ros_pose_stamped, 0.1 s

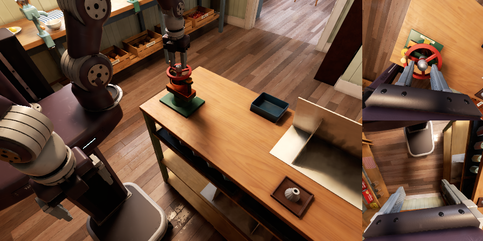R 286 -9 265, 0 0 -100, 0 100 0, 94. L 56 546 223, 0 1 -100, 97 25 0, 42. Base. Camera 579 22 693, -48 46 -75, 75 66 -7
right_pose: {position: {x: 0.2858, y: -0.0094, z: 0.2646}, orientation: {x: 0.000, y: -1.000, z: 0.001, w: 0.000}}
right_gripper: {position: 0.0940}
left_pose: {position: {x: 0.0560, y: 0.5458, z: 0.2230}, orientation: {x: -0.614, y: -0.790, z: -0.003, w: 0.005}}
left_gripper: {position: 0.0423}
base: {forward: 0.0000, left: 0.0000, turn_left: 0.000}

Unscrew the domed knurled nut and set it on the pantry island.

right_pose: {position: {x: 0.2857, y: -0.0089, z: 0.2646}, orientation: {x: 0.000, y: -1.000, z: 0.000, w: 0.000}}
left_pose: {position: {x: 0.0562, y: 0.5462, z: 0.2110}, orientation: {x: -0.614, y: -0.790, z: -0.004, w: 0.005}}
